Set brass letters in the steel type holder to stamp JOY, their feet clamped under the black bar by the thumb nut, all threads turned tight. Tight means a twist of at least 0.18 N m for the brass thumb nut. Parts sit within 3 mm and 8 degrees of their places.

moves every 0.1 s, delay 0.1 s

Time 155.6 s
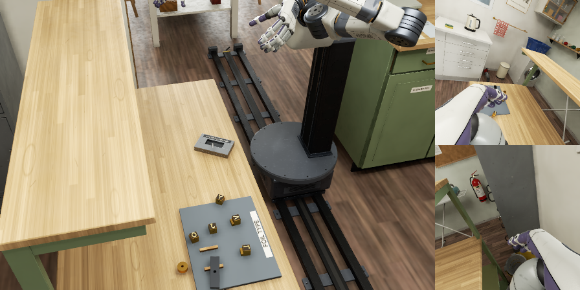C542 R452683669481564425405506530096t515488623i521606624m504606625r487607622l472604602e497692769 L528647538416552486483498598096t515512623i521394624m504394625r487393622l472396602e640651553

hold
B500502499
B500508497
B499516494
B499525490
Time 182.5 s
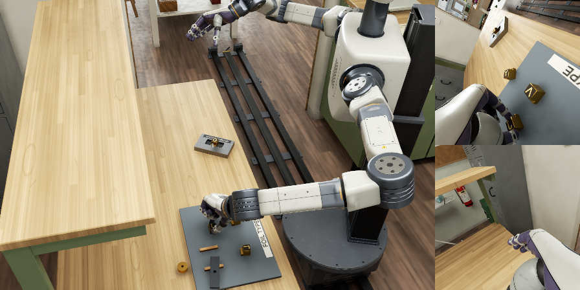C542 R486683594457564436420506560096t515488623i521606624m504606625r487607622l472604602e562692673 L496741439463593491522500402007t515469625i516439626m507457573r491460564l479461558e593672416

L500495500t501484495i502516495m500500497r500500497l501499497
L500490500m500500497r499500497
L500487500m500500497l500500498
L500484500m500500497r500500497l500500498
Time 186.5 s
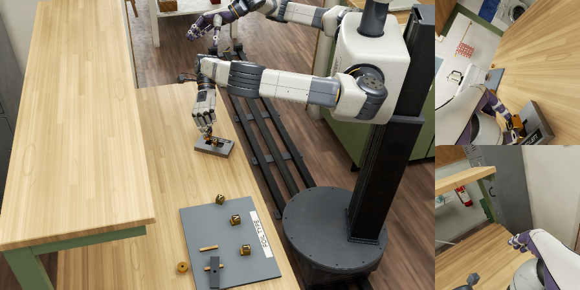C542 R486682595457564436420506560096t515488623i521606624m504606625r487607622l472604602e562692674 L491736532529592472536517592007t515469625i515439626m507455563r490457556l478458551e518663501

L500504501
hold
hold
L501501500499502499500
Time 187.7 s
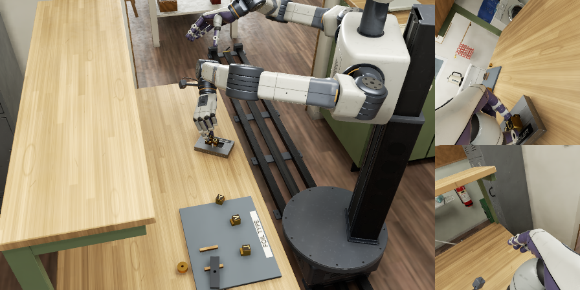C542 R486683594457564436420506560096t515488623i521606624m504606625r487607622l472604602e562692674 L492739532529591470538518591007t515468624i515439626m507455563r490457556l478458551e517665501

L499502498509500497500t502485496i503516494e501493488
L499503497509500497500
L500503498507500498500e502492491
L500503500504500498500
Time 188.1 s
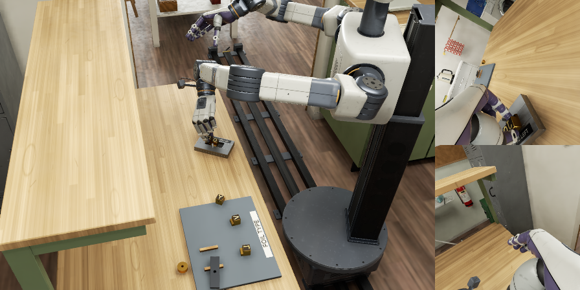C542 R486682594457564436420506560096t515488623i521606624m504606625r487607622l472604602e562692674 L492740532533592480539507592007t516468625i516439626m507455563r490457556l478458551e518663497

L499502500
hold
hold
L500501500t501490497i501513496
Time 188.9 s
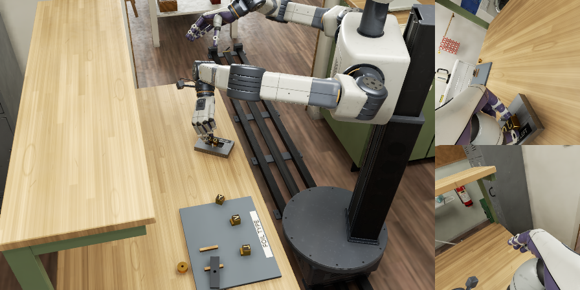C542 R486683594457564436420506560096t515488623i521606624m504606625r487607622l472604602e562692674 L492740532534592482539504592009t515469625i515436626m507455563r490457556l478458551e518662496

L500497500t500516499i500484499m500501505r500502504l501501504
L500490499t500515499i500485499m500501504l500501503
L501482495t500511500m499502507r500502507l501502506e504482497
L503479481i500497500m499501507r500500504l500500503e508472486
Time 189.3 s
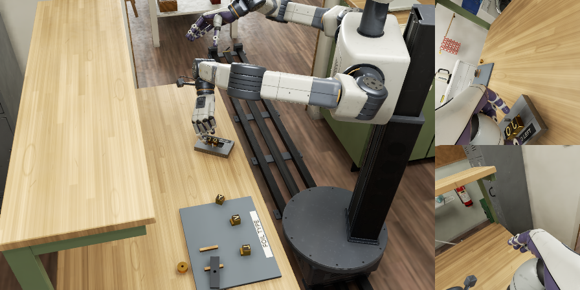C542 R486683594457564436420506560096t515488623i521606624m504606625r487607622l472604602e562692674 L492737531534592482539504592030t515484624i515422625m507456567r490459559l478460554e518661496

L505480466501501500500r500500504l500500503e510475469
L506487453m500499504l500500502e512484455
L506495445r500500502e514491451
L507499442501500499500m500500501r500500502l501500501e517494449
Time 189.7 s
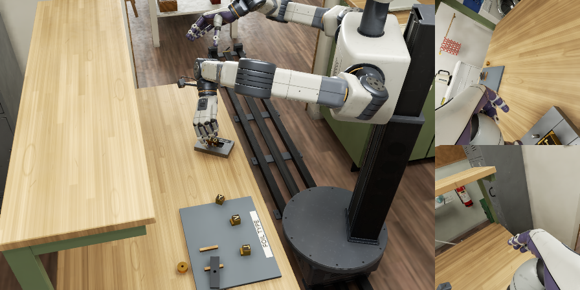C542 R486683594457564436420506560096t515488623i521606624m504606625r487607622l472604602e562692674 L494730512534593483539503592033t515486625i515420625m506456574r490459564l478460558e524650479

L507500443l501500501e520498448
L507500443501501500500r500501501e523504448
L507500444
L507500446l500501501
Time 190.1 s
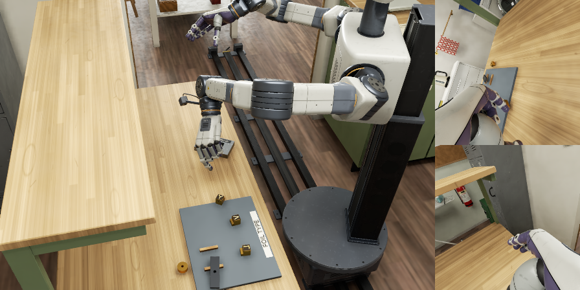C542 R486683594457564436420506560096t515488623i521606624m504606625r487607622l472604602e562692674 L497730487534593484540501592033t515486625i515420625m506457574r490460566l479460559e534651456

L506500451500501500500
L506502460
L505504468500500499500
L503506478
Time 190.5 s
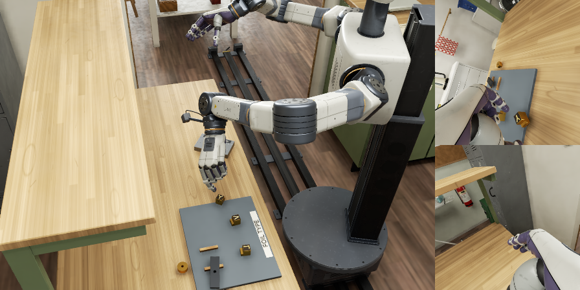C542 R486682594457564436420506560096t515488623i521606624m504606625r487607622l472604602e562692674 L500731471534593484541500591033t515486625i515420625m506457574r490460566l478461560e542653444

L501507487500500500500
L500505494
hold
hold
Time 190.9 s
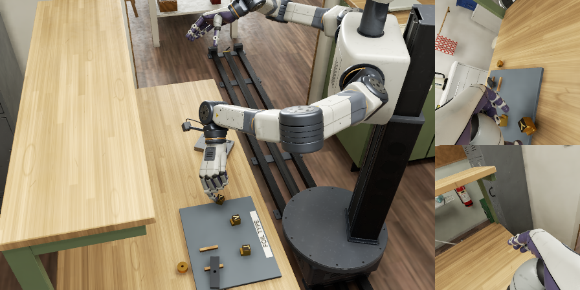C542 R486683594457564436420506560096t515488623i521606624m504606625r487607622l472604602e562692674 L500733465535593485541500591033t515486625i515420625m506457574r490460566l478461560e546655440

L500506500t500495500i500505500
L500513500
L499515500t500495500i500505500
L499514500t500495500i500505500e497510499
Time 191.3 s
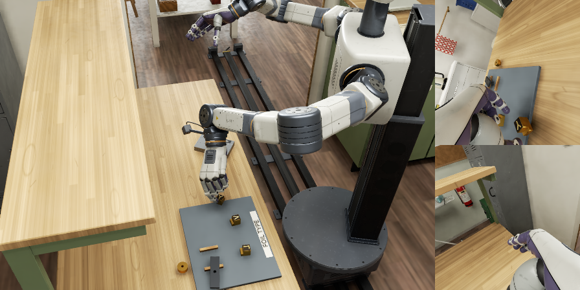C542 R486682594457564436420506560096t515488623i521606624m504606625r487607622l472604602e562692674 L500737465535593484541500591027t515482625i515424625m506457574r490460566l478461560e545657440

L500511500t500495500i500505500e499512497
L501507500t500496500i500505500e500510497
L500503500t500495500i500505500
L500501500t500495500i500505500
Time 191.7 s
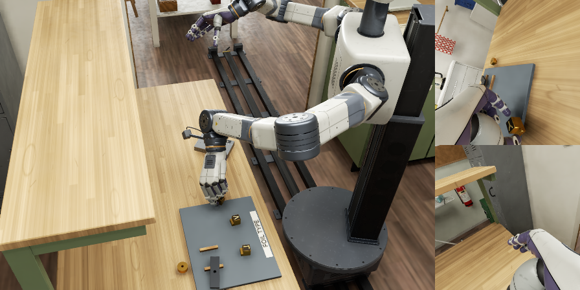C542 R486682594457564436420506560096t515488623i521606624m504606625r487607622l472604602e562692674 L500741465535593485541500591019t516477625i515430625m506457574r490460566l478461560e544661440

Lt499495500i499505500
Lt500494500i500505500
Lt500495500i500505500
Lt500495500i501506500
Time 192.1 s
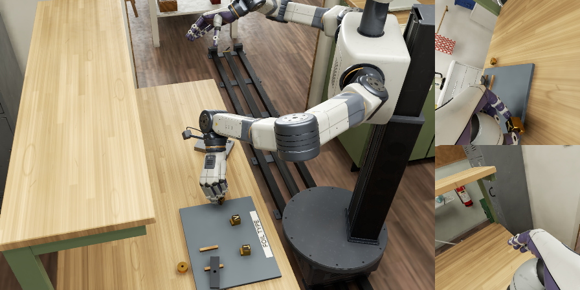C542 R486683594457564436420506560096t515488623i521606624m504606625r487607622l472604602e562692674 L500741465535593485541500591009t515470625i515436626m506457574r490460566l478461560e544661439

Lt500499500i501506500
Lt500494498i501505498l501500499
Lt501488496i501510496m500500497r500500497l501499498
Lt502483495i502513495l501500497
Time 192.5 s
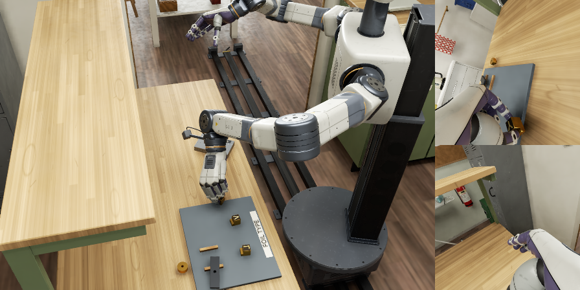C542 R486683594457564436420506560096t515488623i521606624m504606625r487607622l472604602e562692674 L500741465535593485541500591007t515469625i516438625m506457574r490460565l479461559e544661439

L500498500t501485495m500500497r500500497l501500497
L500494500i502514495m500500497r500500497l501500497
L500490500m500500497r500500497
L500487500m500500497r500500497l500500498
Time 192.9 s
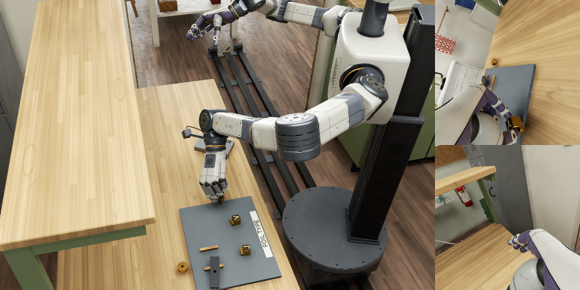C542 R486683594457564436420506560096t515488623i521606624m504606625r487607622l472604602e562692674 L500739465534593485541500591006t515468624i516438625m506456570r490460562l479461556e545661439

L500485500m500500497r500499497l500500498
L500484501
L500489501m500500497r500499497l500499498
hold
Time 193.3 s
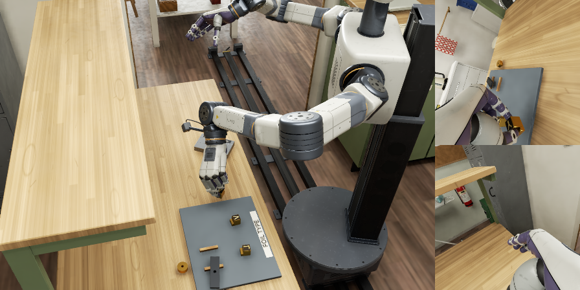C542 R486682594457564436420506560096t515488623i521606624m504606625r487607622l472604602e562692674 L500733465534593485541500591006t515468624i515439625m506456567r490459559l479461553e546659438

Lm500500497r500499498
Lm500499498l500499499
L500500501500501500500
L500496509500508500500m500499499r500499499l500499499
L501493518501516500500
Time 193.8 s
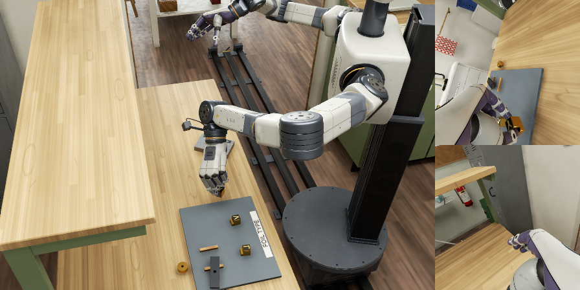C542 R486683594457564436420506560096t515488623i521606624m504606625r487607622l472604602e562692674 L500732467534593483545500589007t515468624i515439625m506455563r490458556l478459551e546658438

L502494526501525500500e500492503
L503497529501532499500e502492501
L503499530501537498500e503496499
L503500527501537499500e507507491
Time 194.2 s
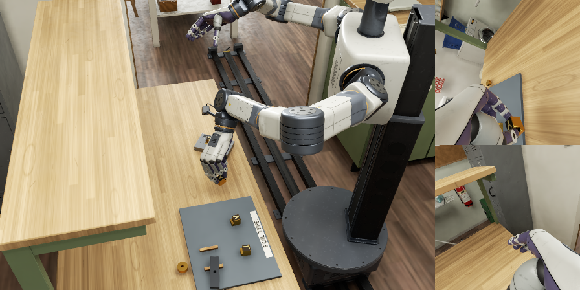C542 R486682595457564436420506560096t515488623i521606624m504606625r487607622l472604602e562692674 L501730478525592471580498560007t515468624i515439625m506455563r490458556l478459551e547656439

L503500525502537499500e510513488
L503501524501536498500e512515484
L503500523501536498500
L503500522501537499500
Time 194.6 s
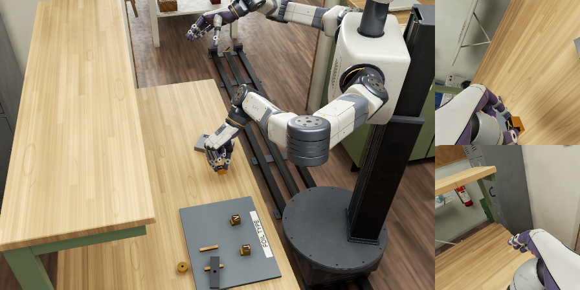C542 R486683594457564436420506560096t515488623i521606624m504606625r487607622l472604602e562692674 L501731488510592463599495516007t515468624i515439625m506455563r490458556l478459551e549660435

L503499522501537499500
L504500521500537498500
L503500521500538498500
L503500521500538499500
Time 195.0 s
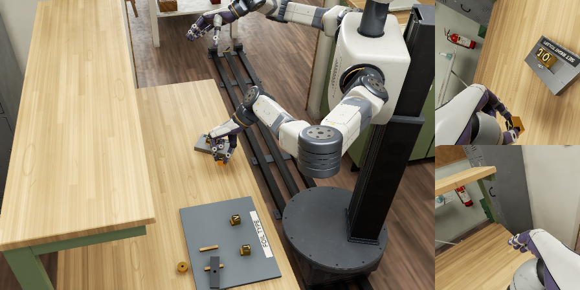C542 R486682594457564436420506560096t515488623i521606624m504606625r487607622l472604602e562692674 L502731498489592463589492455007t515468624i515439625m506455563r490458556l478459551e557664429

L502500521500538499500
L502500520500537499500
L502500520500536499500
L502500521500536499500
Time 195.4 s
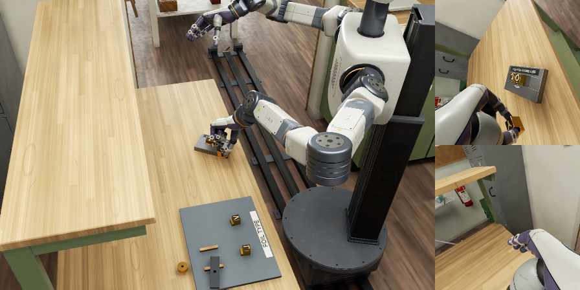C542 R486682594457564436420506560096t515488623i521606624m504606625r487607622l472604602e562692674 L503731507473592471556490418007t515468624i515438625m506455563r490458556l478459551e560666427

L502500522499537499500
L501500523499538499500
L501501525499536499500
L501503525500533500500
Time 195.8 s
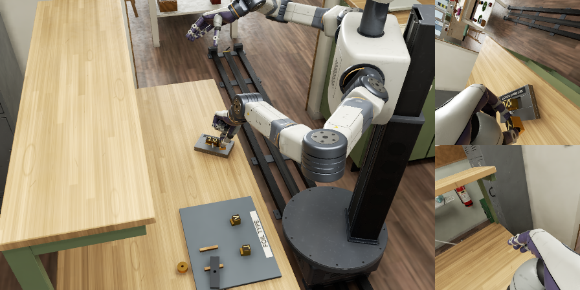C542 R486682594457564436420506560096t515488623i521606624m504606625r487607622l472604602e562692674 L503731519462592489498488401007t515468624i515438625m506455563r490458556l478459551e556664430

L501506523500529500500e480497514
L501508519499524500500
L501512513499514500500
L501514506
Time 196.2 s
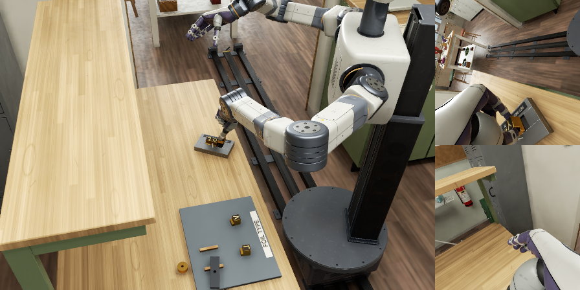C542 R486683594457564436420506560096t515488623i521606624m504606625r487607622l472604602e562692674 L504734527460592501466487407007t515468624i515438625m506455563r490458556l478459551e549664435

L500509501
L500503500
hold
hold
L498501500500501500500
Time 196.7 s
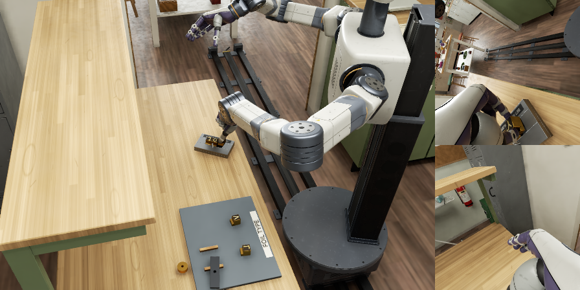C542 R486683594457564436420506560096t515488623i521606624m504606625r487607622l472604602e562692674 L504737528460592502465487407007t515468624i515438625m506455563r490458556l478459551e547665436

L497502500500502500500
L497502500
L497502501
L498502501
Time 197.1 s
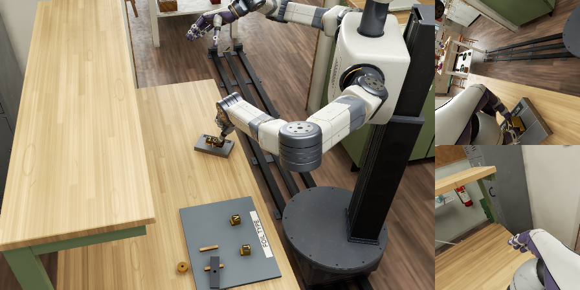C542 R486683594457564436420506560096t515488623i521606624m504606625r487607622l472604602e562692674 L502738528460592503463487408007t515468624i515438625m506455563r490458556l478459551e546666437

L500503500
L501502501
L501501501501500500500
L500501500505500499500
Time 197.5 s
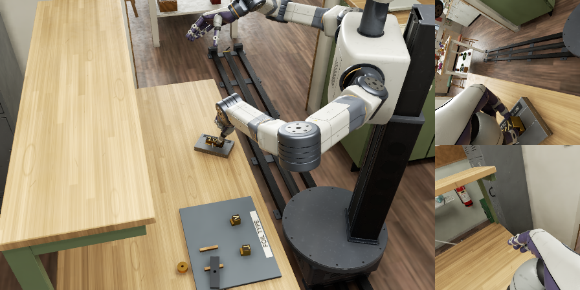C542 R486683594457564436420506560096t515488623i521606624m504606625r487607622l472604602e562692674 L502739528460592503463487408007t515468624i515439625m506455563r490458556l478459551e546666437

L499502498508500497500
L499503497509500496500
L499504498507500497500
L500503499504500499500
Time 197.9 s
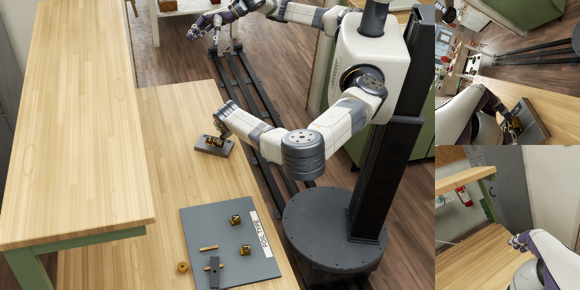C542 R486683594457564436420506560096t515488623i521606624m504606625r487607622l472604602e562692674 L502740528465593514463500407007t515468624i515439625m506455563r490458556l478459551e549671434

L500502500
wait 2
L500500500
hold
Lt501489497i502510497
Lt500496499i500504499
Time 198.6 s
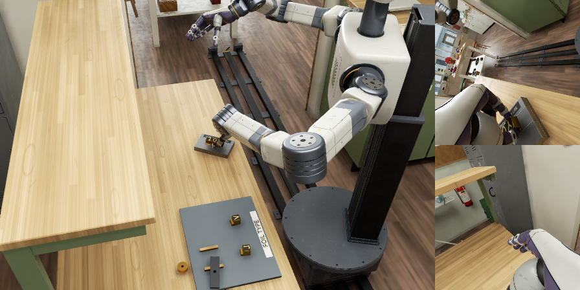C542 R486683594457564436420506560096t515488623i521606624m504606625r487607622l472604602e562692674 L502741528464592515463501407007t515468624i515439625m506455563r490458556l478459551e549672433

L500499500t500501500i500499500
Lt500503500i500497500
L500499500t500505500i500495500
L500499500t500517500i500483500m500501505r500500503l500500503
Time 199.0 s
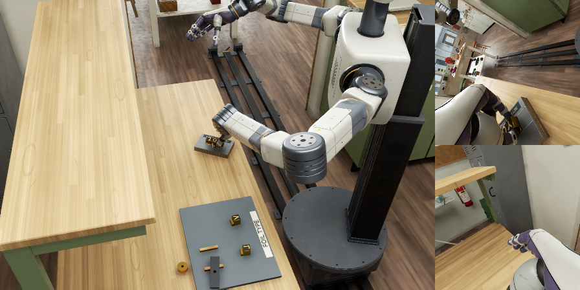C542 R486683594457564436420506560096t515488623i521606624m504606625r487607622l472604602e562692674 L502740528464592515463501407010t515470624i515437625m506455563r490458556l478459551e549672433

L500497500t500527500i500473500m500501504r500501503l500501503
L500489498t500528501i500469500m500500506r500502507l501502506e504493497
L500481493500497499500t500520500m500500506r500500504l500501504
L499480477498486496500t500511499m500500506r500501503
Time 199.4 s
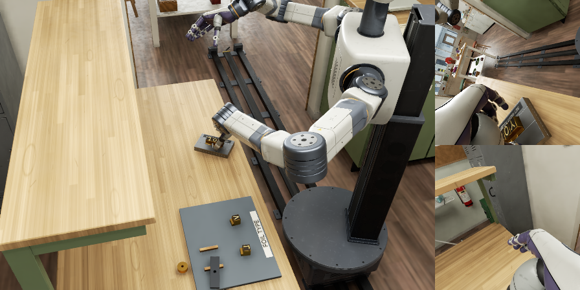C542 R486683594457564436420506560096t515488623i521606624m504606625r487607622l472604602e562692674 L502737527464592515463501407055t515500626i515404626m506456568r490459561l478460556e551670432

L498484462497475492500m500501504r500500502l500500502
L497491455498469490500
L497496454498466490500m500500501r500500502
L497499456499465489500m500500501r500500502l501500501
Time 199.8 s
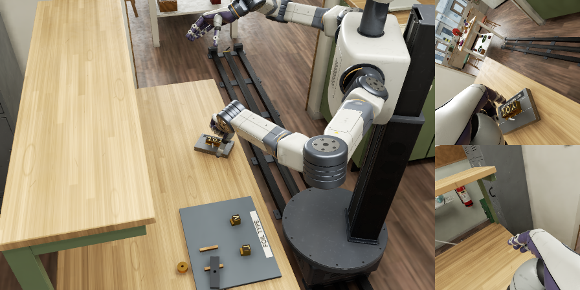C542 R486682594457564436420506560096t515488623i521606624m504606625r487607622l472604602e562692674 L501732513471596502494500400063t515506624i515400625m506457573r490459564l478460558e561669426

L497500460500465489500
L496500460502464489500
L496499461503464489500l500501501
L497499462505465490500
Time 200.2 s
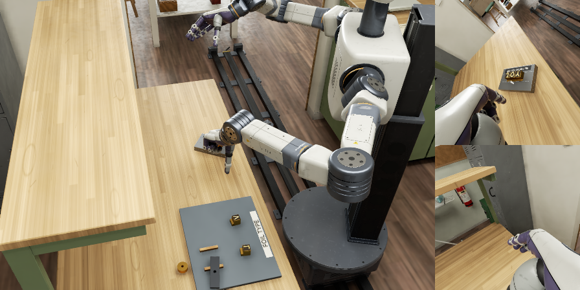C542 R486683595457564436420506560096t515488623i521606624m504606625r487607622l472604602e562692674 L501732492492599492551497414064t515507624i515400625m506457574r490459566l479460559e576674419

L497500463506465491500
L497500463507465492500
L497500462508464493500
L499501463509465494500
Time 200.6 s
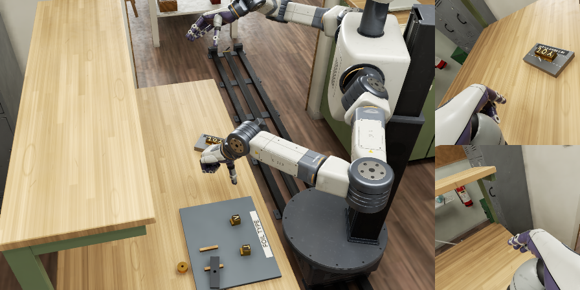C542 R486683594457564436420506560096t515488623i521606624m504606625r487607622l472604602e562692674 L500731478506600501584495446064t515507624i515400625m506457574r490459566l479461560e584678417

L499501464509465495500e524514498
L499500463510465496500e524516498
L499500464510465498500e524516499
L501501464510465500500
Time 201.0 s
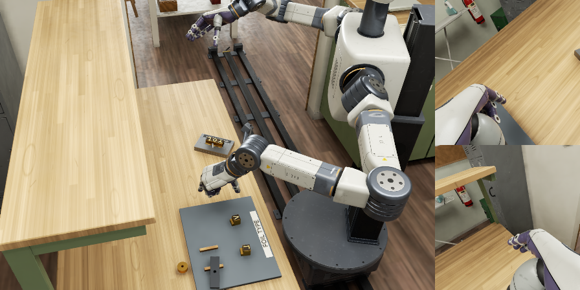C542 R486682594457564436420506560096t515488623i521606624m504606625r487607622l472604602e562692674 L499731461508597522600492502064t515507624i515400625m506457574r490459566l479461560e597686416

L501501464510465501500
L501501462511465502500
L501501462510465504500e521514503
L501501461509464506500e519516504
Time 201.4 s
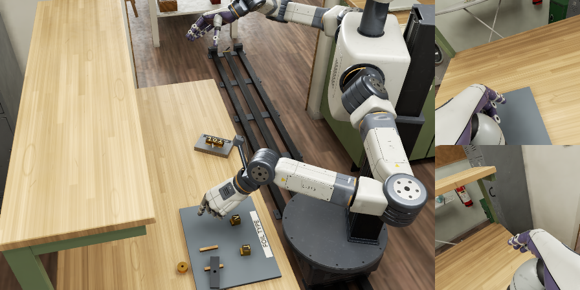C542 R486683594457564436420506560096t515488623i521606624m504606625r487607622l472604602e562692674 L499732447493593536589490544064t515507624i515400625m506457574r490459566l479461560e604689416

L502500462508465506500e516514504
L502501460508464507500e513513504
L501501460507465509500
L501502458505466509500
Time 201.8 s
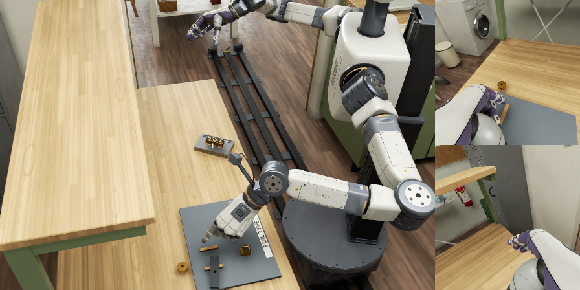C542 R486682594457564436420506560096t515488623i521606624m504606625r487607622l472604602e562692674 L499731430464586537555488582064t515507624i515400625m506457574r490459566l479461560e612696418

L501502459504469509500
L501503462503473508500e499507502
L500505468501478506500e496506501
L500507477500485504500
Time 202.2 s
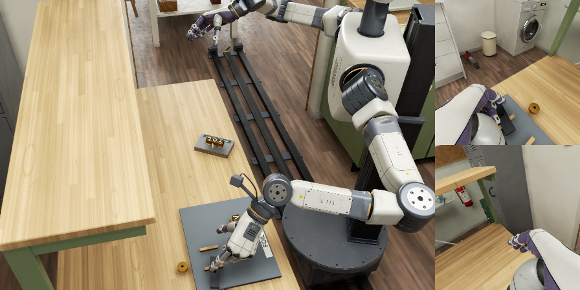C542 R486682594457564436420506560096t515488623i521606624m504606625r487607622l472604602e562692674 L498732412440577520514486598064t515507624i515400625m506457574r490459566l479461560e613699419

L500509486500492502500
L500507494
hold
hold
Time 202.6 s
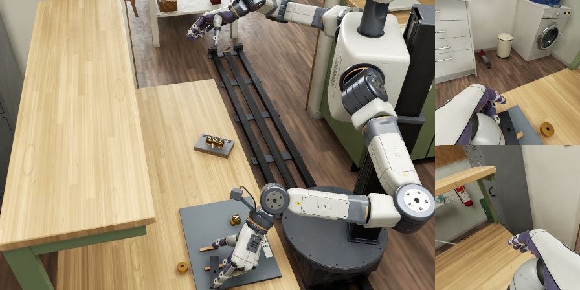C542 R486683594457564436420506560096t515488623i521606624m504606625r487607622l472604602e562692674 L498735404434575511500486599064t515507624i515400625m506457574r490459566l479461560e612700419

hold
L500506500499500500500
L500512500
L500514500
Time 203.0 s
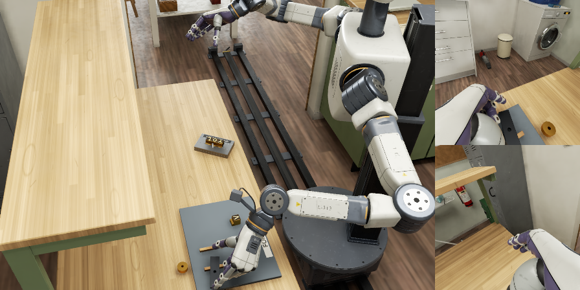C542 R486682594457564436420506560096t515488623i521606624m504606625r487607622l472604602e562692674 L498737404435575510500487599064t515507624i515400625m506457574r490459566l479461560e612700419

L500514500
L500510500e498493498
L500507500e498489497
L500503498e498492498
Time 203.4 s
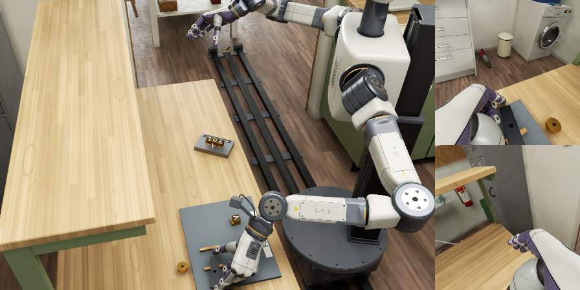C542 R486683594457564436420506560096t515488623i521606624m504606625r487607622l472604602e562692674 L498742404435575510500487599064t515507624i515400625m506457574r490459566l479461560e612698418

L500502496e499495499
L500501495e499495499
L500500495e499492498
L500500497
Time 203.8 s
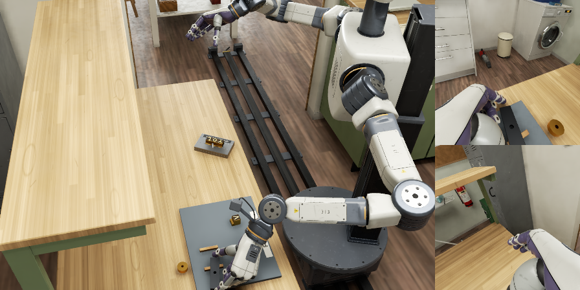C542 R486683594457564436420506560096t515488623i521606624m504606625r487607622l472604602e562692674 L498743402434575510500486599064t515507624i515400625m506457574r490459566l479461560e612694417

hold
hold
Lt500495500i500504500
hold
Lt500495500i500504500
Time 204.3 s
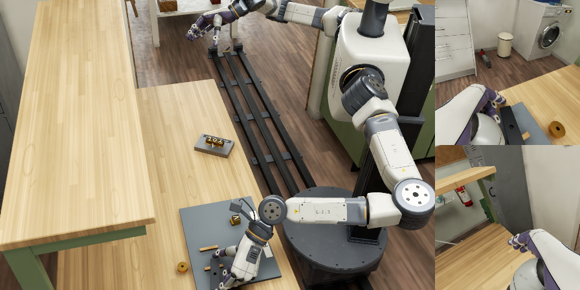C542 R486682594457564436420506560096t515488623i521606624m504606625r487607622l472604602e562692674 L498743402435575510500487599060t515504625i515403626m506457574r490459566l479461560e612694417

Lt500495500i500504500
Lt500495500i500504500
Lt500497500i500502500
Lt500492501i500507501m500500498r500500499l500499498
Lt500487501i500513501m500500497r500500497l501500497
Lt500485501i500515502m500500497l501499497
Lt501484500i501517501m500500497r500500497l501499497
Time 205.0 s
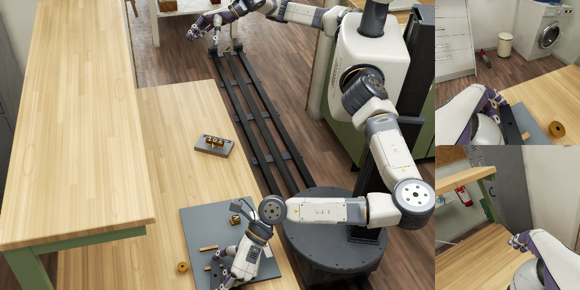C542 R486683594457564436420506560096t515488623i521606624m504606625r487607622l472604602e562692674 L498743402435575510500487599054t515500624i515406625m506457572r490460564l479461558e612694417

L500499500m500500497r500500497
L500496500m500500497l500500498
L500492500i501515501m500500497r500500497l500500498
L501489500
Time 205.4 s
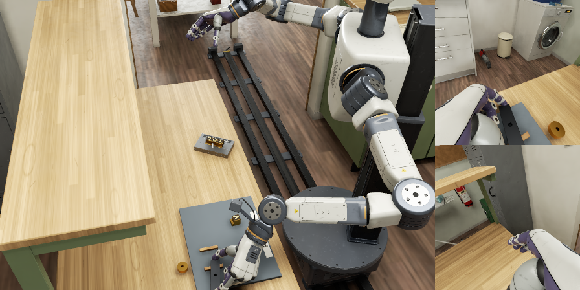C542 R486683594457564436420506560096t515488623i521606624m504606625r487607622l472604602e562692674 L498742402435575510500487599054t515500624i515407626m506456569r491460561l479460555e612694417

L501486500i500515501m500500497r499499497l500499498
L500484501
L500487500m500500497l500499498
L500493500m500499498r500499498
